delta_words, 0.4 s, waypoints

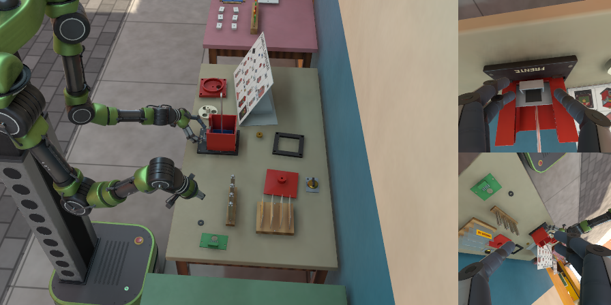R -138 1186 937, 0 77 64, -82 -36 43, 62, tips 0 -40 145, 12 39 146, -12 39 147. L -132 1481 1486, 69 72 -7, 23 -13 96, 66, tips 0 40 146, 12 -48 147, -12 -38 147. Base. Camera 1538, 0 74 68, 100 0 0

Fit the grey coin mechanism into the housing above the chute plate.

R right 44 down 63 near 21 tipnear 8 cw 31 tipleft 1 open 1t500500500i500500500m500500500 L right 16 up 100 away 1 tipaway 0 close 5t500499500i500510500m500500500 B500500500
